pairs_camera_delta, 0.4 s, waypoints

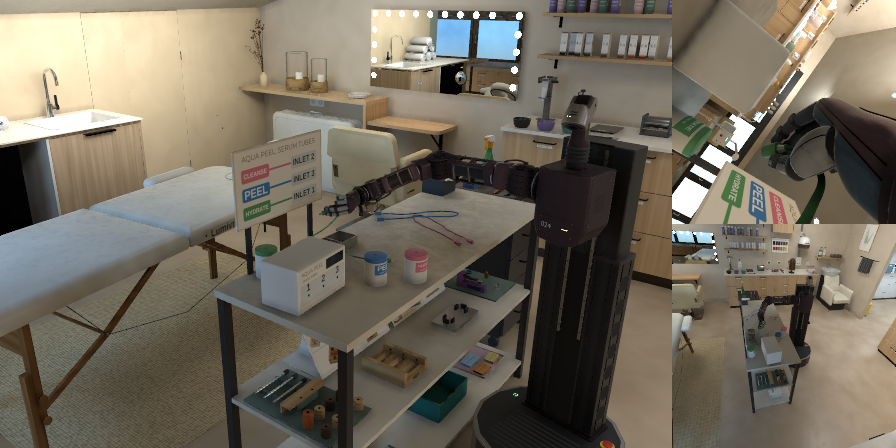R -26 -45 1975, -98 16 -13, 17 32 -93, 1, tips 13 30 104, 21 52 106, 5 37 103, -9 36 47, -18 35 43. Base. Camera 1713, 0 -94 -35

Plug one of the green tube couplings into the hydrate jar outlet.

position x=+1 y=-1 z=+1 grip=-1 thumb thumb_x=+1 thumb_y=+12 thumb_z=-4 index index_x=-3 index_y=-10 index_z=-3 middle middle_x=-1 middle_y=-2 middle_z=-2 ring ring_x=+0 ring_y=+0 ring_z=+0 little little_x=+0 little_y=+0 little_z=+0 | base forward=-111 left=-25 turn_left=+3.7
